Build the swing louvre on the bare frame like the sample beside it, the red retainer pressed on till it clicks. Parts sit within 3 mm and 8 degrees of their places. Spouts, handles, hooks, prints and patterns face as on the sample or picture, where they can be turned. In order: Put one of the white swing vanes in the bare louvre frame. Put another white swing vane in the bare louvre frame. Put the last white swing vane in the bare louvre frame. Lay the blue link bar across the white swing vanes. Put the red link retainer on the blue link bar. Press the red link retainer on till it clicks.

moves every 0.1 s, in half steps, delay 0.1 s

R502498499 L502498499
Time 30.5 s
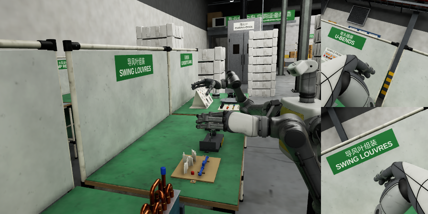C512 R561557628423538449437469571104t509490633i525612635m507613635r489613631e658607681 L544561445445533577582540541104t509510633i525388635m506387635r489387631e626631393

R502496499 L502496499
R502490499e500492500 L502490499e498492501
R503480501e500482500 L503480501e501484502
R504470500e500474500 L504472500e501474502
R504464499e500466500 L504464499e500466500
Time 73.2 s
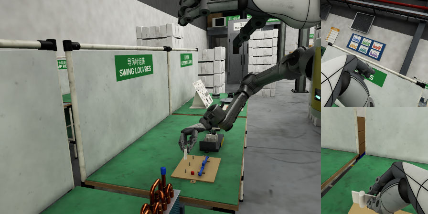C512 R527613517476584452407494537000t517542634i526556635m506558635r489546560e628546584 L525490354445533577582540541104t509510633i525388635m506387635r489387631e608560300

R544470582499538498500t500510496e554460522
R557484604499548498500t500511496e562458521
R562494616499554498500t500511497e562462517
R562500617499556498500t500511497e558468512
R562502617501558497500t500511497e549466509
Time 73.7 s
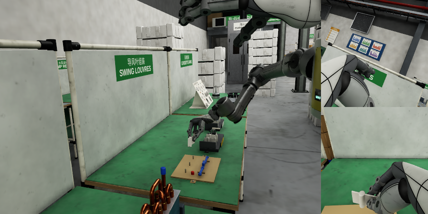C512 R538607541461585464427496568000t517542634i526556635m506558635r489546560e641535589 L526490354445533577582540541104t509510633i525388635m506387635r489387631e608560300

R564500615501558497500t500511496e542462508
R567500613501558497500t500511496e543470505
R569500613499556498500t500511496e558496499
R573502611499556498500t500511496e573522493
R575502610501558497500t500511496e580548486
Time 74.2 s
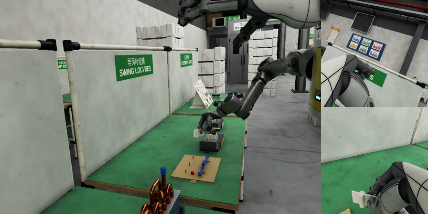C512 R554607571450585485468498595000t517542634i526556635m506558635r489546560e655527591 L525490354445533577582540541104t509510633i525388635m506387635r489387631e608560300

R577502610501558497500t500511496e585572476
R577502610502558499500t500511496e588590466
R578500609500558500500t500511496e578598457
R576502603499556498500t500511496e556578461
R570508593499550498500t500511497e535570463
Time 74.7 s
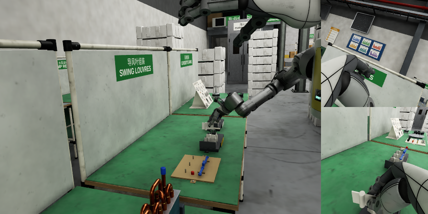C512 R572607599450586509517499599000t517542634i526556635m506558635r489546560e676543585 L526490354445533577582540541104t509510633i525388635m506387635r489387631e608560300

R554522573502540499500t500511497e516560470
R539536551502528499500t500511496
R522544528502516499500t500511496
R511544511502508499500t500511496
R504528500t500511496
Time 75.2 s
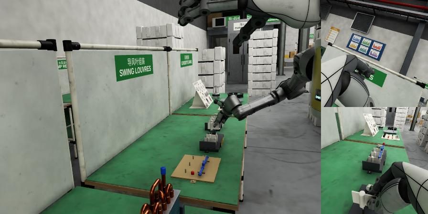C512 R583615614454586522541499591000t517542634i526556635m506558635r489546560e682555578 L525490354445533577582540541104t509510633i525388635m506387635r489387631e608560300

R502508499t500511496
Rt500511496
Rt500511496i498494498
R502500499t500511496
R502504499t500510496
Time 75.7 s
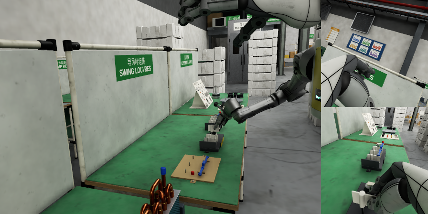C512 R583618614455586522542498591000t517542634i526557636m506558635r489546560e681558577 L525490354445533577582540541104t509510633i525388635m506387635r489387631e608560300

R502508499t500510496
R502510499t500511496
R502510499t500511497e494500502
R502508499t500511497e494500502
R502508499t500511497
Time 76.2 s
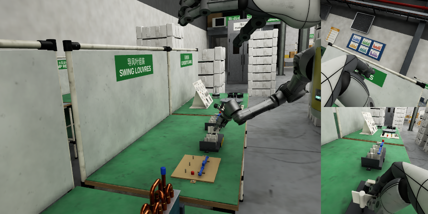C512 R583620614455586523542498591000t517542634i526556636m506558635r489546560e681559577 L525490354445533577582540541104t509510633i525388635m506387635r489387631e608560300

Rt500511496
Rt500511496
R502498499t500511496
Rt500510496
R502500499t499510496
R502508499t499511496
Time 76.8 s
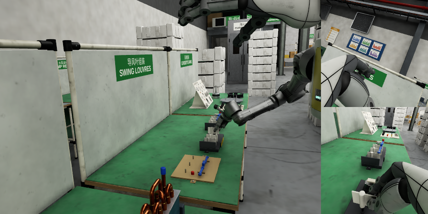C512 R583621614455586522542498591000t517542634i526556636m506558635r489546560e681560577 L525490354445533577582540541104t509510633i525388635m506387635r489387631e608560300

R504516499503498501500t499511497
R504520499t499511497
R504522499t499511497
R502520499t499511496
R502518499t499508497i499495498m500497499e498522488
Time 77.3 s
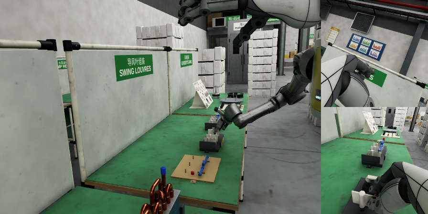C512 R583625614454586523541497591000t517542634i526556636m506558635r489546560e681562575 L525490354445533577582540541104t509510633i525388635m506387635r489387631e608560300

Rt500503499i499498499m500499499e500518489
R502502499t500499500i500501500m500501500
hold
Rt500499500i500501500m500501500
Rt500499500i500501500m500501500
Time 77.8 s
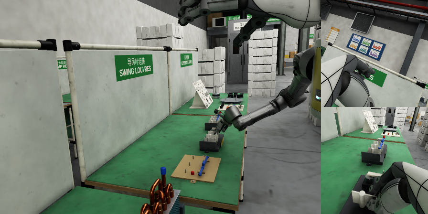C512 R583628614454586523541498591002t517541634i526558636m506559635r489546560e681565573 L525490354445533577582540541104t509510633i525388635m506387635r489387631e608560300

Rt500497500i500503500m500503500
Rt499494500i500508500m500507500r500499503
Rt499494500i500509500m500507500r500498506
Rr500498508
Rr500498507
Rr500499505
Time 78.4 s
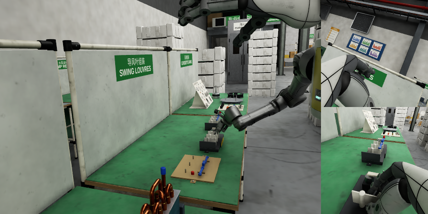C512 R583628614454586523541498591017t516534634i526567636m507567635r489544566e681565573 L525490354445533577582540541104t509510633i525388635m506387635r489387631e608560300

hold
hold
R502476499
R501450497500498500500r500500501
R495430487500492500500e508460521
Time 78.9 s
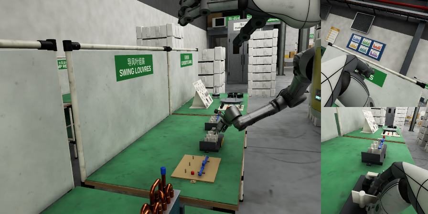C512 R583627614454586523541498591018t516534634i526568636m507567635r489543571e681565573 L525490354445533577582540541104t509510633i525388635m506387635r489387631e608560300

R487430471500484500500t500499500i499501500m500502501e506456521
R469446443500468500500t500497500i499502500m500503501e505460519
R455470417498454501500m500502500e501470515
R445488401498444501500e494478513
R443496396498440501500e487482511
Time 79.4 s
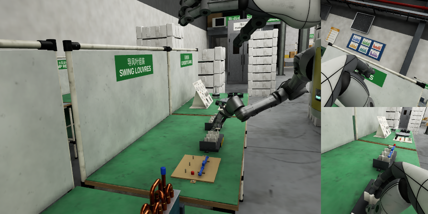C512 R577613603451586513521498598022t515531634i525570636m507570636r489543572e683555578 L526490354445533577582540541104t509510633i525388635m506387635r489387631e608560300

R443500391498438501500e482482514
R445498390498438501500
R449498389497438499500
R452498386497436499500e465486516
R457498384498436501500e460482518
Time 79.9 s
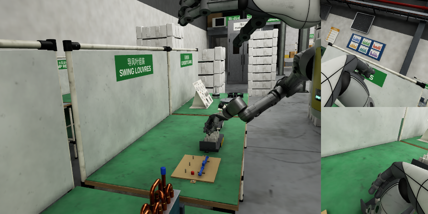C512 R562612574452586486469498595023t515531634i525570636m507570635r489543572e678552581 L525490354445533577582540541104t509510633i525388635m506387635r489387631e608560300

R461498382498438501500e453482518
R465498381497438499500
R468498379497438499500
R470500383498440501500
R473504390498444501500e428496508
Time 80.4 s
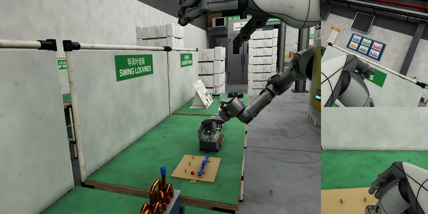C512 R553613543467587463424500565023t515531634i525570636m507570635r489543572e665549585 L525490354445533577582540541104t509510633i525388635m506387635r489387631e608560300

R480522414497454499500
R485538439497468499500
R491548467498482501500
R499546485
R503530497500498500500
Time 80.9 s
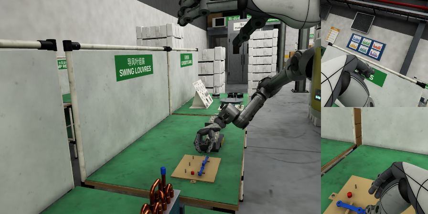C512 R548620523482587453407500536023t515531634i525570636m507570635r489543572e653553584 L525490354445533577582540541104t509510633i525388635m506387635r489387631e608560300

hold
hold
hold
R498514501
R496528501501498502500
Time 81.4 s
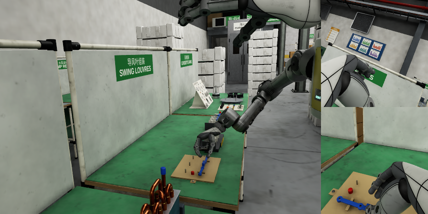C512 R548624523483587453406500535023t515531634i525570636m507570635r489543572e653556583 L525490354445533577582540541104t509510633i525388635m506387635r489387631e608560300

R498536501
R501536502t500503500i500498500m500499500
R503532501t500504499i500497499
R503522501t501508498i500495499m500497499r500501498
R502512499t500501500i500499500m501500500r500501500
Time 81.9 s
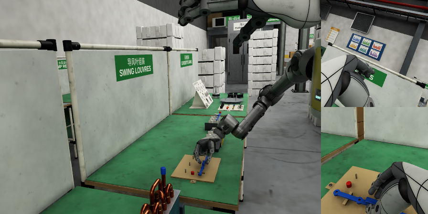C512 R548633523483587453406500534018t516534634i525568635m507569635r489543572e654563580 L525490354445533577582540541104t509510633i525388635m506387635r489387631e608560300

Rt500503500i500498500m500498500r500500499
Rt500506499i500497499m500497499r500500497
Rt500499500i500499500m500499500r500500501
Rt500500501i500496501m500497501
Rt499496501i500502501m500497501
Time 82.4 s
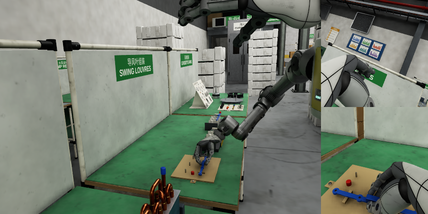C512 R548634523482587453406500534012t516537633i525565635m507566635r489544570e654564579 L525490354445533577582540541104t509510633i525388635m506387635r489387631e608560300

R503498501m500496500
Rm500494500
hold
Rm500495500
Rt501505499i500497499m500499499r500500499
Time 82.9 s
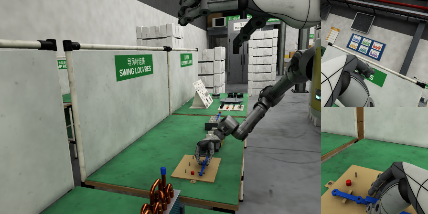C512 R548634523482587453406499534013t516534634i525567636m507560636r489544572e654564579 L525490354445533577582540541104t509510633i525388635m506387635r489387631e608560300

Rt501511497i500494498m500497497r500500497
Rt502516496i499492498m499495497
R502496499t501513496i499494498m499493496r500500497
R502486499t501512496r500500497
R500470500t501512496i499494498m500492496r500500497
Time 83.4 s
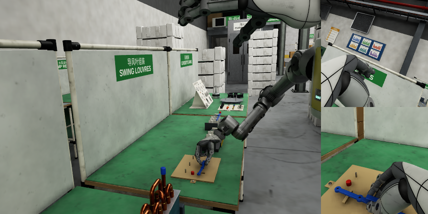C512 R548633523482587453406500534008t516538634i525563635m506560635r489544568e654564579 L525490354445533577582540541104t509510633i525388635m506387635r489387631e608560300

R500454500t500512496r500500497e489462521
R503444501t500512497r500500497
R503442501t500512496r500501497
R502448499t500512496r500501497
R502468499t500512496r500501497
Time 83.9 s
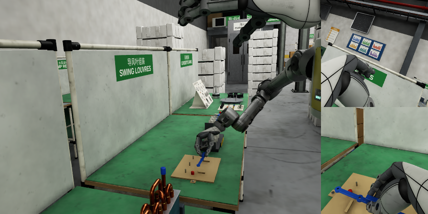C512 R547621523482587453406499534008t516538634i525562635m507560635r489545563e653555583 L525490354445533577582540541104t509510633i525388635m506387635r489387631e608560300

Rt500512496
Rt500512496r500501498
Rt500512496
R503494501t500512496
R503472503t500512496
R506450510t500512496
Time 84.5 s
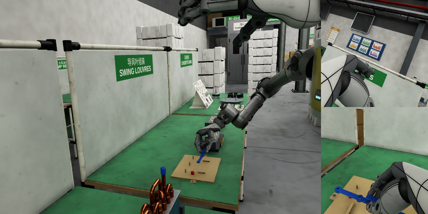C512 R548618523482587453406500534008t516538634i525562635m507560635r489546560e652552585 L525490354445533577582540541104t509510633i525388635m506387635r489387631e608560300

R520444540t500512496
R533454575500498500500t500512496m499493497
R546472602499496503500t500512496
R552490617t500512496
R556500624501498502500t500512496
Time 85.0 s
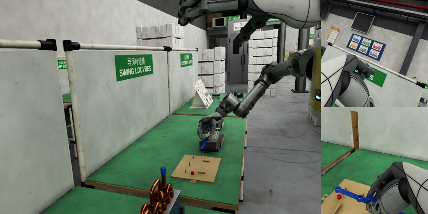C512 R555607539482586453406499533008t516538634i525562635m507560635r489546560e659533590 L525490354445533577582540541104t509510633i525388635m506387635r489387631e608560300

R555502625501498504500t500512496
R555502625501498504500t499512496
R555500625501498502500t499512496
R555500625501498502500t499512496
R555502625501498504500t499512496e526482494
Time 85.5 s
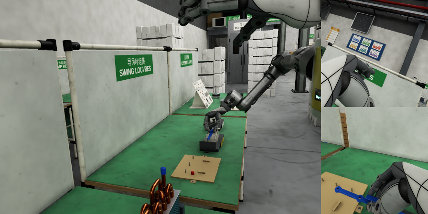C512 R568608571482586453405497531008t516538634i525562635m507560635r489546560e674519589 L526490354445533577582540541104t509510633i525388635m506387635r489387631e608560300

R555502625501498504500t499512496e518490495
R554502618501498502500t499512496e507496497
R546508602501498502500t499512496
R535518579t499512496
R522530547t499512496
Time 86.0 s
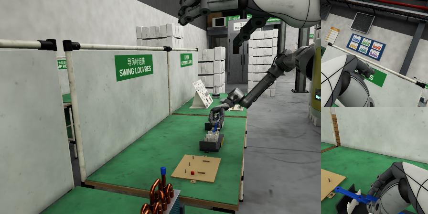C512 R581609601481586453404494529008t516538634i525562635m507560635r489546560e678517589 L526490354445533577582540541104t509510633i525388635m506387635r489387631e608560300

R511534524500500500500t499512496
R505524509t499512496
Rt499512496
Rt499512496
Rt498512496
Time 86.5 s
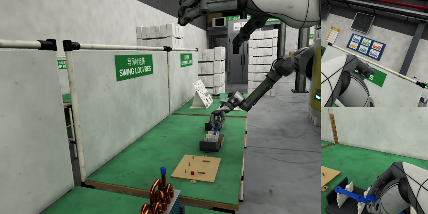C512 R583615606480586452404494529008t516538634i525562635m507560635r489546560e676523589 L525490354445533577582540541104t509510633i525388635m506387635r489387631e608560300

Rt498512496
Rt498512496
Rt498512496
R504496499t498512496
Rt498512496
Rt498512496
Rt498512496
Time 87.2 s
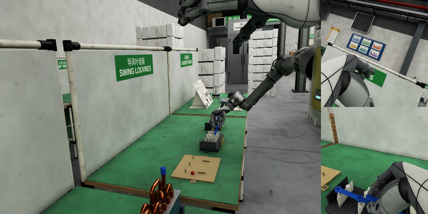C512 R583615606481586452404494529008t516538634i525562635m507560635r489546560e676522589 L525490354445533577582540541104t509510633i525388635m506387635r489387631e608560300

Rt498512496
R501500497501498502500t498512496
R499502496503498503500t498512496
R499506496t498512496
R501508497t498512496
R502508499t497512496
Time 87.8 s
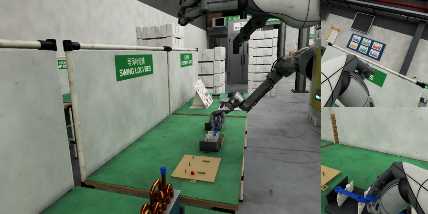C512 R582616606480586453404493528008t516538634i525562635m507560635r489546560e676524589 L525490354445533577582540541104t509510633i525388635m506387635r489387631e608560300

R502508499t497512496
R501510497t497512496
R503514497t497512496
R501512497t497512496
R501506497t497512496
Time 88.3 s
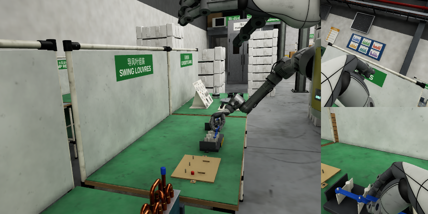C512 R582619606480586453404493528008t516537634i525562635m507560635r489546560e676527588 L525490354445533577582540541104t509510633i525388635m506387635r489387631e608560300

Rt497512496
Rt497512496
Rt497512496
Rt498506498i500498499m500497499
Rt500501500i500501500m500499500
Rt500499500m500501500
Ri500501500
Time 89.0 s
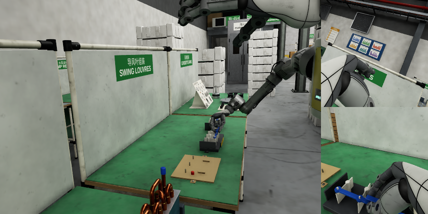C512 R582620606480586453404493528009t516536634i525562635m507560635r489546560e676528588 L525490354445533577582540541104t509510633i525388635m506387635r489387631e608560300

Rt500499500i500501500m500501500
Ri500502500m500501500
R502498499t500497500i500503500m500504500
Ri500502500
Rm500503500r500499502
